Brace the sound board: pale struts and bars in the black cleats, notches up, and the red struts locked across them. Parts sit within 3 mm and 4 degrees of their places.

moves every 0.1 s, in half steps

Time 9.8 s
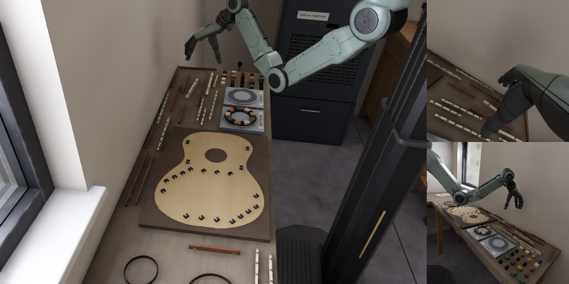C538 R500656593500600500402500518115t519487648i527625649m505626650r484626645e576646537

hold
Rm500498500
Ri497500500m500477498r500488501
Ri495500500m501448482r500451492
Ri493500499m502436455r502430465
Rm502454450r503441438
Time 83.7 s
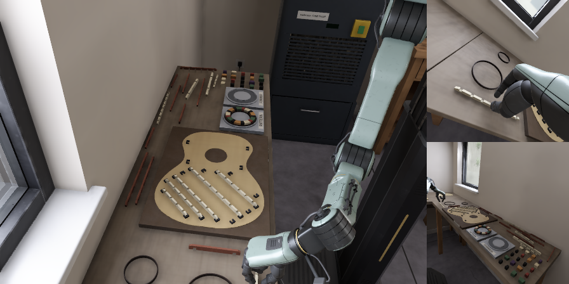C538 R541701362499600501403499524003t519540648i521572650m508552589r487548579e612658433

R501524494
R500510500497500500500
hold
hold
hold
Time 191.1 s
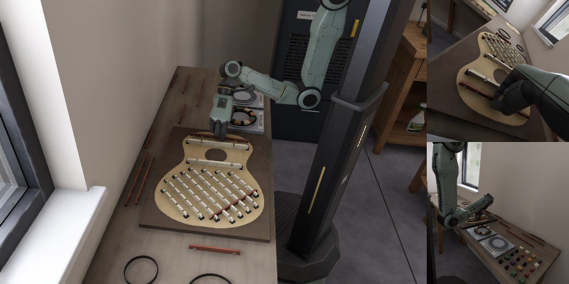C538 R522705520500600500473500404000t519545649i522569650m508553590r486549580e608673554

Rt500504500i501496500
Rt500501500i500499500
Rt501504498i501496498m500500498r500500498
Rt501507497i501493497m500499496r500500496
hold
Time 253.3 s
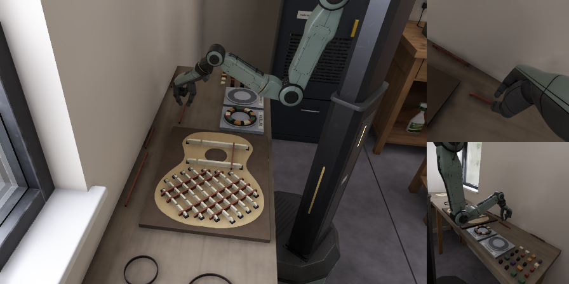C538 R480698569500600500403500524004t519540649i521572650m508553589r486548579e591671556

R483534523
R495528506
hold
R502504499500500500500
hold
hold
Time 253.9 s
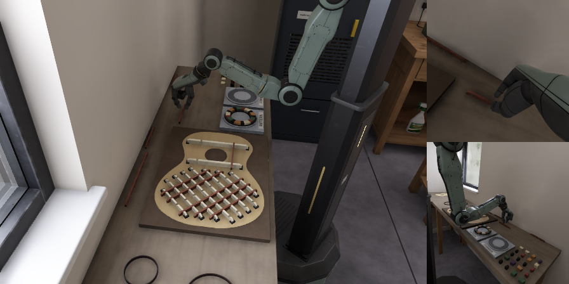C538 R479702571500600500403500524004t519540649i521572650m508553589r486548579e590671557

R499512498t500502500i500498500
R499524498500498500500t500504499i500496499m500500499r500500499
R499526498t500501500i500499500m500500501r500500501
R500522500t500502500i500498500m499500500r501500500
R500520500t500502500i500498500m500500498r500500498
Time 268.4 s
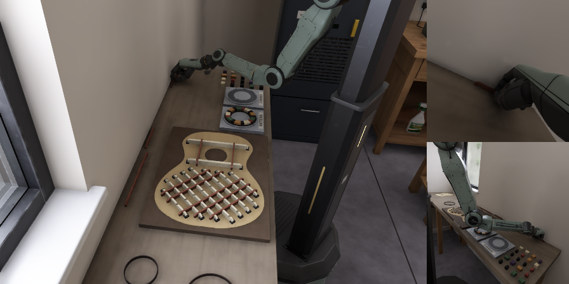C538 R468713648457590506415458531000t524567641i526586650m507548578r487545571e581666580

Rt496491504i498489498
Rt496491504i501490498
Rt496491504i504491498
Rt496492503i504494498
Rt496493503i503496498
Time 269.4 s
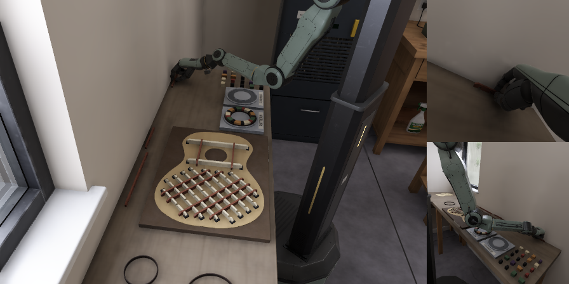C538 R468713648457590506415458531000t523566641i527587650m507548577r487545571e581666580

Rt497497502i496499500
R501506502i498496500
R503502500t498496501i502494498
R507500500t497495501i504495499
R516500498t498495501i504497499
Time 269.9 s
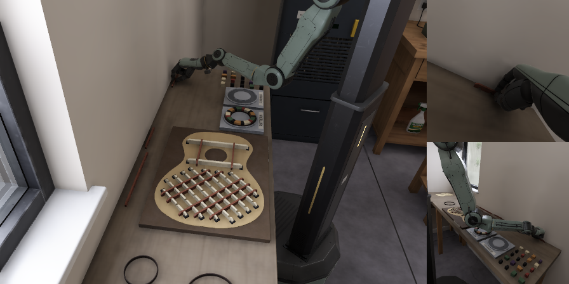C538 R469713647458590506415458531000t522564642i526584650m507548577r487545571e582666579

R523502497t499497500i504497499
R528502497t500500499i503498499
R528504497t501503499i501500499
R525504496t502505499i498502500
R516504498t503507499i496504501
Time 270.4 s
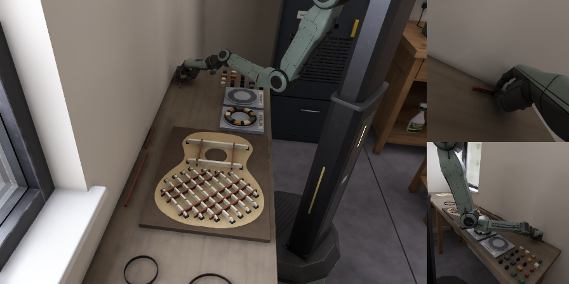C538 R476713647458590506415458531000t522565641i530585649m507548577r487545571e586668576

Rt503508498i496502501
Rt502506499i495499501
Rt501502500i497495501
R500500500t499498501i499492500
Rt499494501i503489498
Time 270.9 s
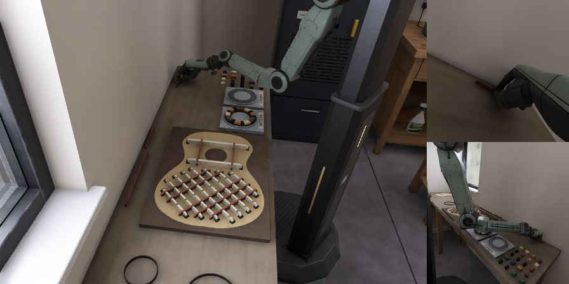C538 R476713647458590506415458531000t525568642i524587651m507549577r487545571e587668576

Rt497487503i502496499
Rt496485503i500503500
Rt496483504i497511501
Rt496484505i495514501
Rt497490504i498506500
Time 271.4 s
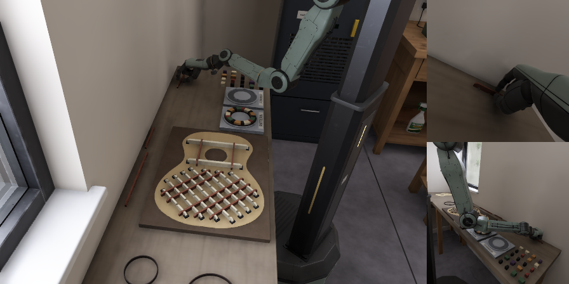C538 R476712647457590506415457531000t523559641i523594652m507548577r487545571e587668576

R503508500t498500502i500499500
Rt500508500i502496500
Rt500511498i501497500
Rt500511498
R497502500t499505500
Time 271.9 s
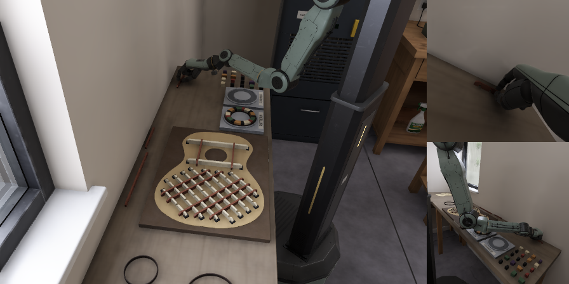C538 R477713647458590506415458531000t523569641i524593651m507549577r487545571e587668576

Rt498498501
Rt497491502
Rt497487502
Rt497487502
Rt496484503
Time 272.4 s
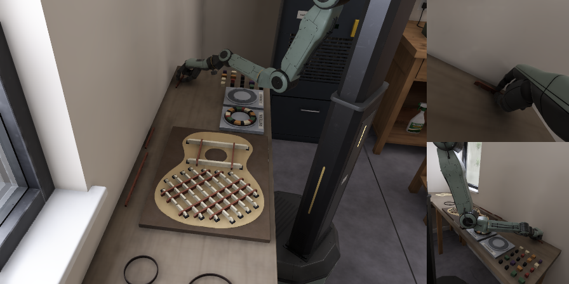C538 R476713647458590506415458531000t522563641i523593651m507548577r487545571e587668576

R502500499t496484504
R502492499t497487505
R503486500t500499503
R503482500t503509500
R500478500t503509500
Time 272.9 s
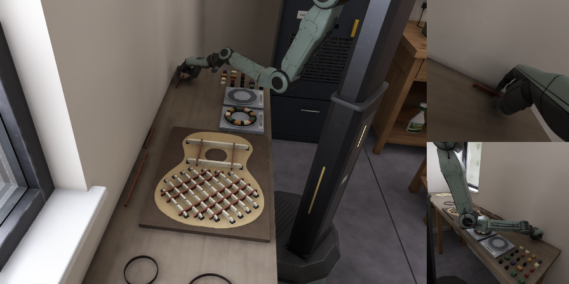C538 R477710646458590506415458531000t521557644i523593651m507548577r487545571e587668576

R500482500t503509498i502501499
Rt501502499i503501499
hold
hold
R497498500t498489504i498501500m500501505r500501504
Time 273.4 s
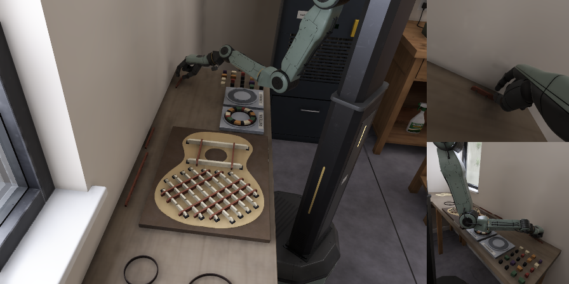C538 R477708647458590506415458531000t523563643i526593650m507548577r487545571e587668576

R496498501499500496500t496479506i493498499m501504512r500503509
R493496500498500491500i494495499
R490494500499500488500i496491500
R486492501499500486500i500490500m500501502
R484490502498500481500i500489500
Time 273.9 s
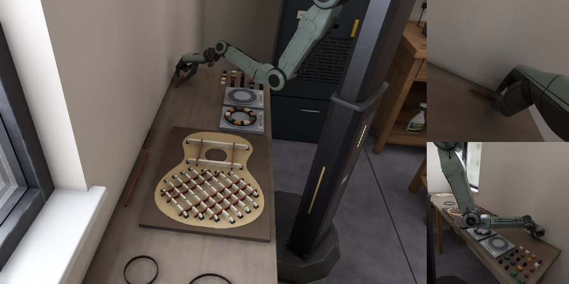C538 R474706647467594505411468531007t519542648i520584650m508552589r487548580e584667578

R481488502500498480500i501489500
R483490501498498481500i501489500
R483492501498500481500t500503499i500499499r500500499
R484492502498500481500i500499499m500500497r500500497
R487492502499500486500t500499500i500498500m500500501r499500500
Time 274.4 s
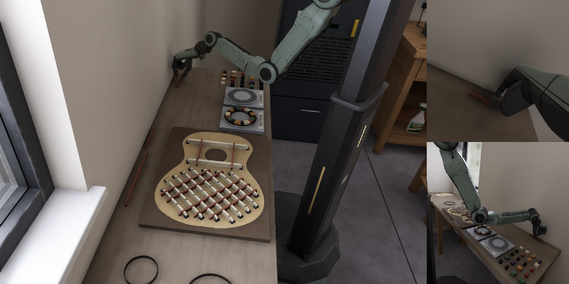C538 R471704647485599503406485531000t519545648i521575649m508552588r487548578e574662584

R491494502498500491500t500499500i500499500m500500501r500500501
R497498500499500496500t501500500i500498500m500500499r500500499
Rt500502500i500498500m500500496r500500497
Rt500502500r500500496
Rm500500496r500501497
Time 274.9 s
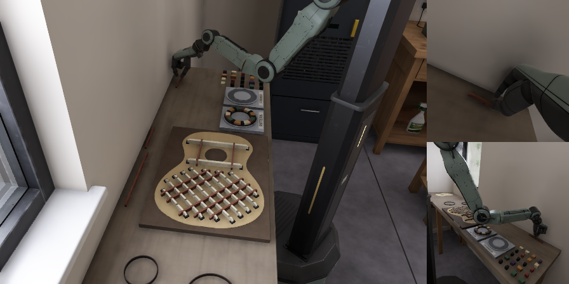C538 R470704647488599503406488531000t520545648i521571650m508552586r486548576e572661585

R498502501t500497501i500501501m500500504r500500504
R500514500500502500500t500499500i500500501r500500504
R503526500500504500500t500497500i500499500m500500504r500500504
R502530499t500498500r500500501
R500524500
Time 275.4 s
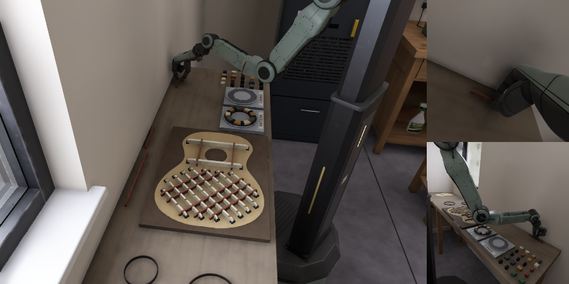C538 R470709647488599503406488533000t519542648i521570650m508552589r487549580e572661584

R500512500
hold
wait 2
Rt500500501i500499500
Rt500504500i500496500
Rt500504500
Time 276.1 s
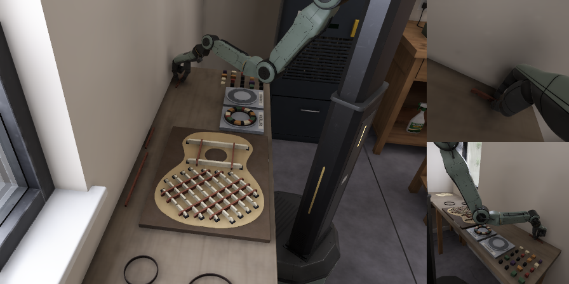C538 R470709647488599503406488533000t519543649i521569650m508552589r487549580e572661584

Rt500505500i501496500
Rt500501500i500499500
Rt501504499i501496499m500500499r500500499
Rt501507497i501493497m500500496r500500496
hold
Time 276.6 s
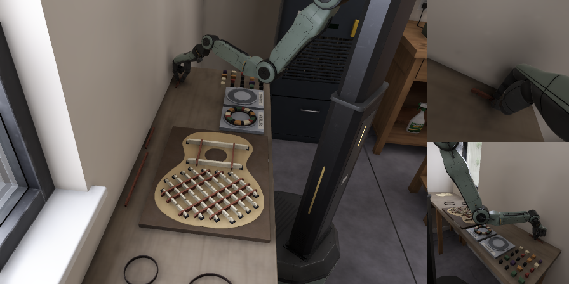C538 R470710647488599503406488533000t520545649i522566650m508552588r487549578e572661584

Rt500508498i501493498m500500496r500500496
R500500500m500500496r500500497
R500498500m500500496r500500497
R500492500t501507498i501492498m500500496r500501497
R503486500
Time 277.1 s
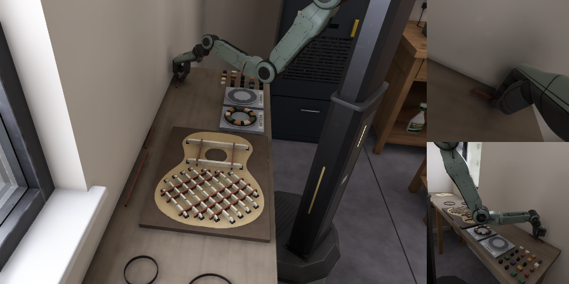C538 R470709647488599503406488533000t519546649i522566650m508552581r487549573e572661584

R503478500m500500496r500501497
R505470496
R509458478500494500500m500501497r500501497
R514452456499488498500
R521452431499482498500
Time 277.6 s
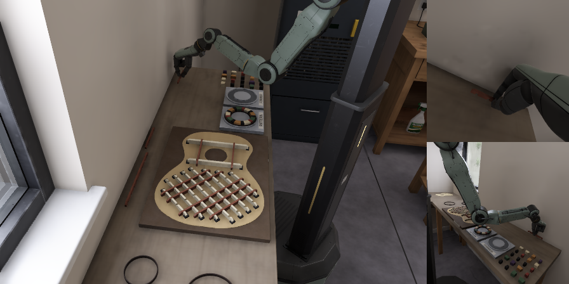C538 R472700642488599502405488529000t519546649i522566650m508553577r486551569e574663582

R525458411500478500500m500501499r500501499
R529472400500474500500
R531486396499472498500
R530496394498470497500
R531500396498468497500
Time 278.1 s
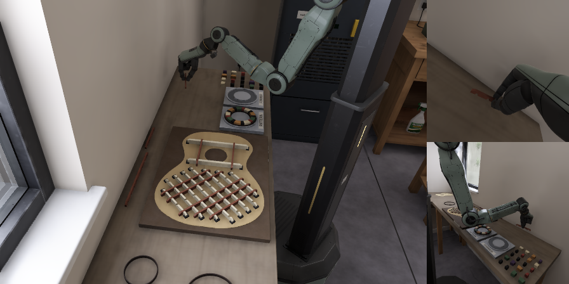C538 R480693615488599500401488505000t519546649i522566650m508554576r486551568e583668571

R531500396499468498500
R530500394497466500500
R532502393497464500500
R531502396499464498500
R530500394499462498500
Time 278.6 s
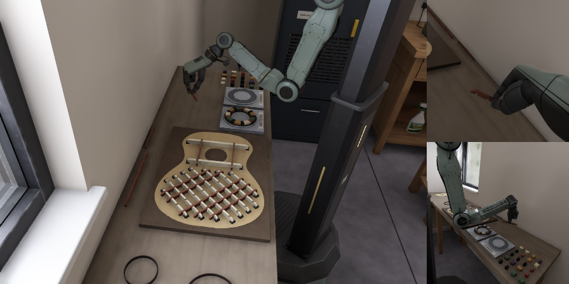C538 R489693586489599497404489474000t519546649i522566650m508554576r486551568e592671562

R530500394499462498500
R531502396499462498500
R530500397499462498500
R530500397499462498500
R530500397496460498500
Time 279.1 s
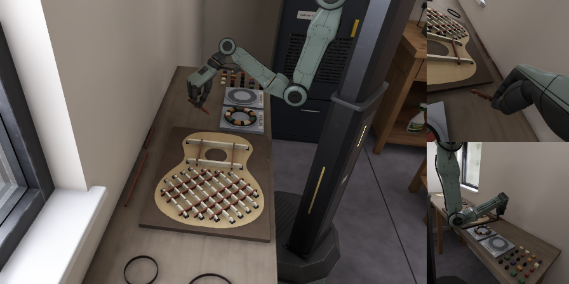C538 R497693558492600495419490442000t519546649i522566650m508554576r486551568e598672557

R529502400496460498500
R529502400499462498500
R529500400499462498500
R529500400497462500500
R529500400497460500500
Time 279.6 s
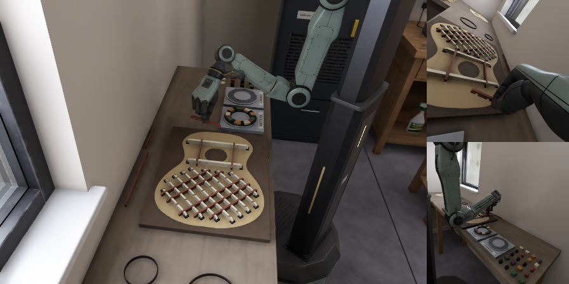C538 R505693530495600492445491417000t519546649i522566650m508554576r486551568e599672555

R528500398499460498500
R530500397499462498500
R531502396498462501500
R530500394498462501500
R530500394499462498500
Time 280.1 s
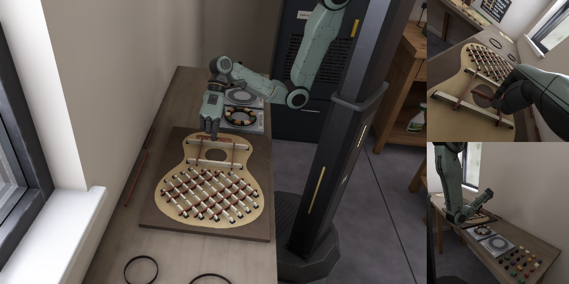C538 R513693502498600492479492403000t519546649i522566650m508554576r486551568e593672552

R530500394499462498500
R530500394497464500500
R532500393497466500500
R532500393499466498500
R532498393499466498500
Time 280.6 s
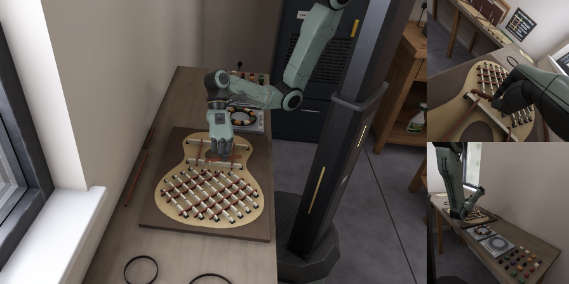C538 R522693473502600493513493401000t519546649i522566650m508554576r486551568e583669542

R532498393497468500500
R532500393497470500500
R532500393498472501500
R532502393498474501500
R531506396497476500500
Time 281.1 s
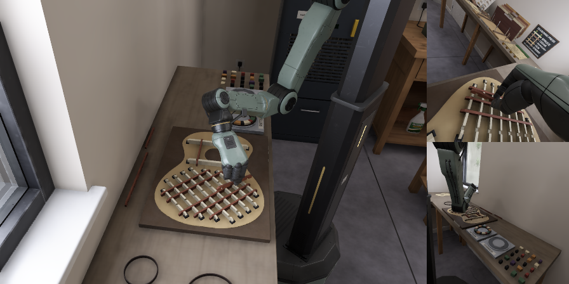C538 R530693444504600494540493408000t519546649i522566650m508554576r486551568e574663526

R527516409497478500500t502508497i501493497
R521524429498484501500
R513528458498492501500
R505528481497496500500
R502518496
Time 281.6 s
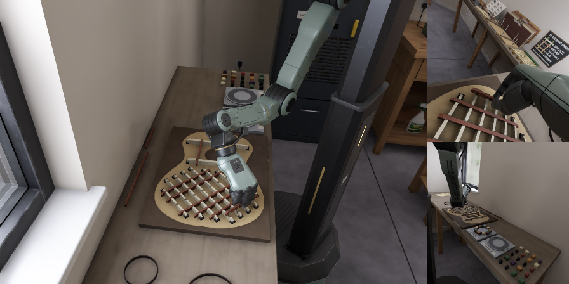C538 R535700428505600494551493414000t520546648i522566650m508554576r486551568e571658516

hold
R500500500
hold
hold
R499500498500498500500
R498498497
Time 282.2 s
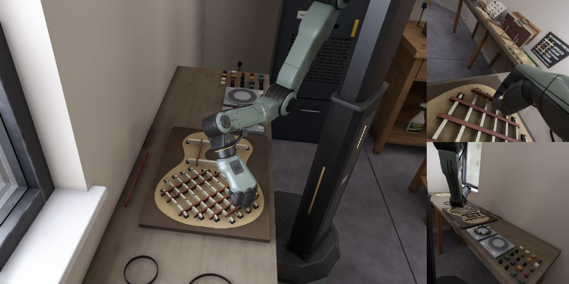C538 R535701427505600494552492415000t520546648i522566650m508554576r486551568e571658516

R498498497
R499500498500498500500
R499504498
R500508500
R502510499
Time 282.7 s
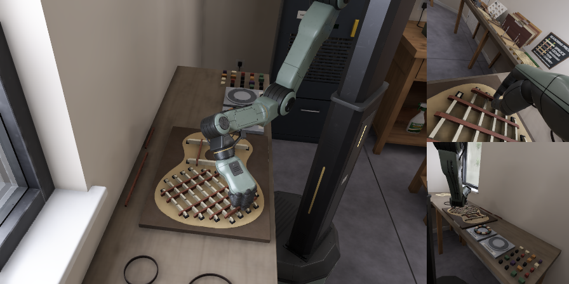C538 R534701427505600494553492415000t520546648i522566650m508554576r486551568e570657515

R502510499
R502508499
R502508499
R502508499
R500508500
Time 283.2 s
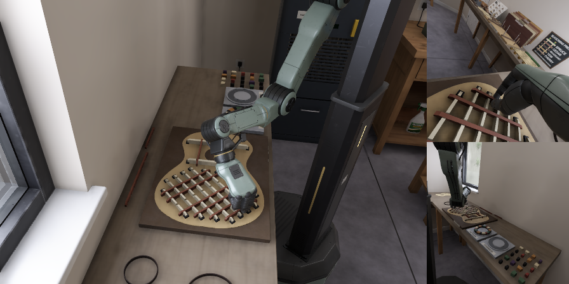C538 R534704426505600494553492415000t520546648i522566650m508554576r486551568e570657515

hold
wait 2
Rt501504499i501497499
Rt499500500i500499500
Rt500499500i500501500
Rt500499500
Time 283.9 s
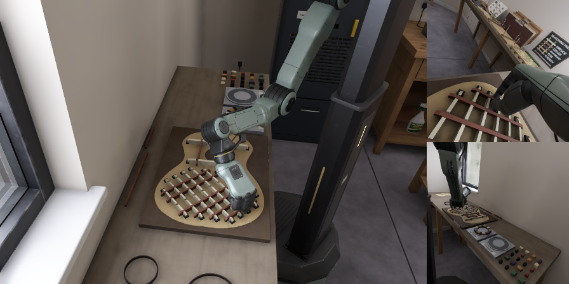C538 R534704427505600494553492415000t519544649i522567650m508554576r486551568e570657515

Ri500501500
Rt501499500i500501500
Rt500497500i499503500
hold
hold
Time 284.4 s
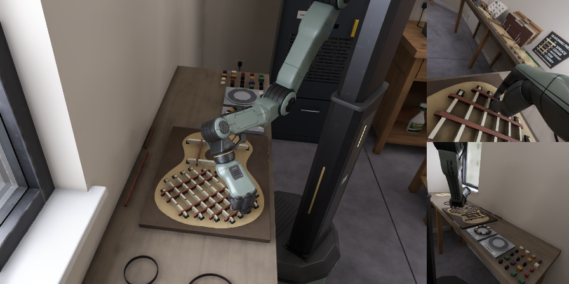C538 R534704426505600494553492415002t520541648i521570650m508554576r486551568e570657515

Ri500501500
R500496500
R500490500
R500482500i500501500m500498504r500498504
R500476500m500499504r500497507
R492470503499506498500i500502500m500499509r500497508
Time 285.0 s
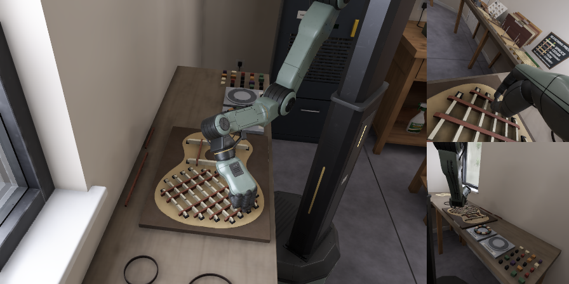C538 R534701426505600494553492415002t520541649i522571650m508553579r487549571e570657515

R480464510499514498500t500499500m500500506r500499507
R465466519498524497500m500500503r500500505
R451476525496532498500m500500503
R447486526496534498500
R449492526495536496500r500500501
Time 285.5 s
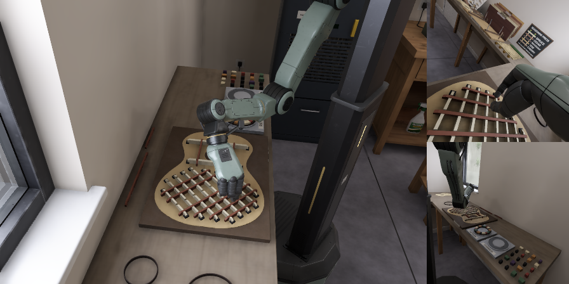C538 R524693431505599490531488406003t520540649i522572650m508552586r487548579e569659520

R453496524494536499500m499500503
R457500523494536499500
R459500522496536498500
R459498522494536499500m500500501
R459500522496536501500
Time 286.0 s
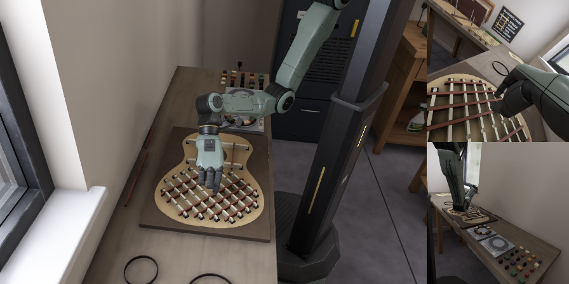C538 R511693438502598483496483402003t520540648i522572650m508552589r487548580e573663528

R462500519496536501500
R462500519496536501500
R462500519494536502500
R465500519494536502500
R465500519497536502500
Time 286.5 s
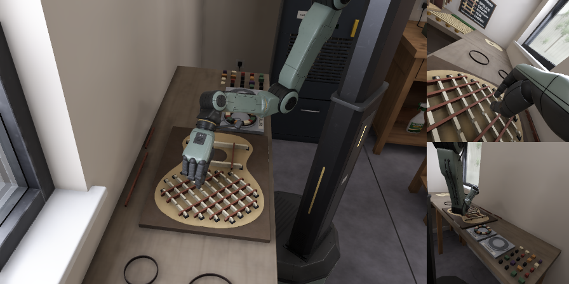C538 R500693443496597478463478410003t520540648i522572650m508552590r487548580e577666533

R463502518497536502500
R465500517495534504500
R467500515495534504500
R465500517495536504500
R465500517496536505500
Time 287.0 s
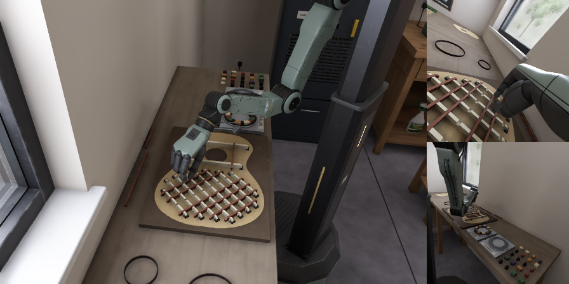C538 R490693448486596477435474429003t520540648i522572650m508552590r487548580e581667535

R466500518496536505500
R465500517496536505500
R465502517498536504500
R465502517498536504500
R462502516496536505500
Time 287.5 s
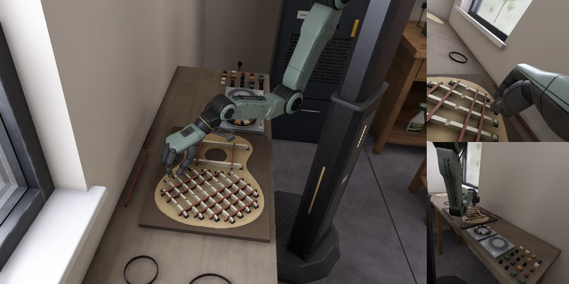C538 R479693453475595480416469456003t520540648i522572650m508552590r487548580e582667534

R462502516496536505500
R462504516499536506500
R461506517499538506500
R459508519499538506500
R458510517499536506500
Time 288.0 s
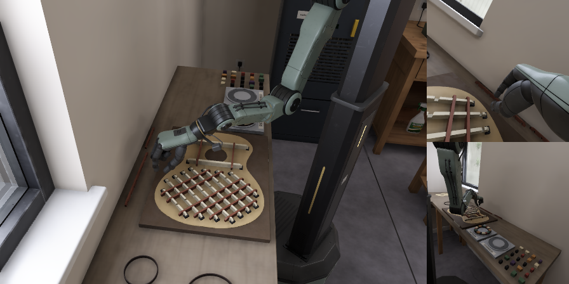C538 R468694458465593488407464488003t520540648i522572650m508552590r487548580e579665529

R458514517499536506500
R456520518499536506500
R455528520501536504500
R456532518501534504500
R461532517501530504500
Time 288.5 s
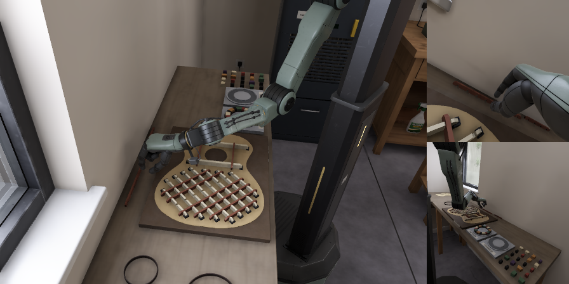C538 R455700464459591500411460520003t520540648i522572650m508552590r487548580e570659520

R472530513502520503500
R486528505501510502500
R497520502
R501508502
R500502500
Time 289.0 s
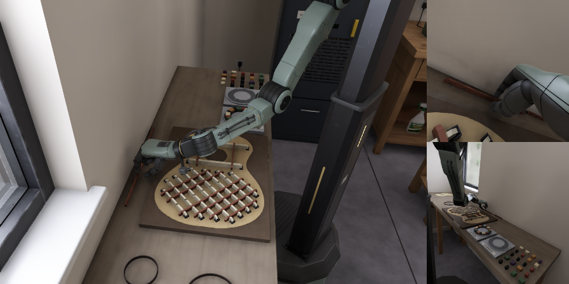C538 R451706466458591505414458528003t520540648i522572650m508552590r487548580e566656517

hold
R500500500
Rt504522494i503507500m499499492r500498494
Rt504525492
Rt504522492i503507500m499499493r500498494
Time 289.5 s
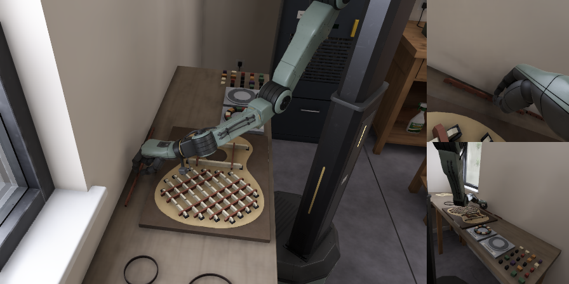C538 R451707466458591505414458528000t523560643i524578650m507552583r487547574e566656517

Ri503507500m500497495r500498496
Ri503508500m500497495r500499497
Ri502509500
Rt500501500i501510500
hold
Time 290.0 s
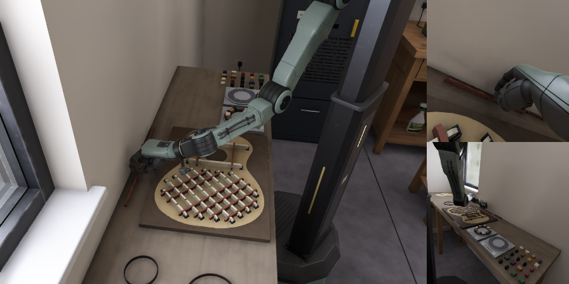C538 R451707466458591505414458528000t524566640i527592650m507549577r487545571e566656517

Ri500504500
hold
hold
R501512502
R501522502
R501526502
